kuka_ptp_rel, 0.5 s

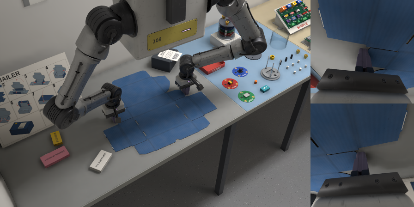R joints 0 38 -117 104 -17 -70 -61, -118 -187 832, 0 0 -100, -1 -100 0, 0. L joints 5 40 -123 105 -17 -69 -60, -111 209 832, 0 0 -100, -2 -100 0, 0. Torso joints 599. Base. Camera 1056 -610 2151, -62 34 -70, 50 87 -2

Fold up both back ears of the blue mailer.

R: PTP_REL {A1 -0.18, A2 0.65, A3 -0.05, A4 3.67, A5 -0.14, A6 -3.03, A7 -0.96}
R: GRIP(0.4)
L: PTP_REL {A1 -0.11, A2 0.67, A3 -0.06, A4 3.43, A5 -0.16, A6 -2.80, A7 -0.88}
L: GRIP(1.3)
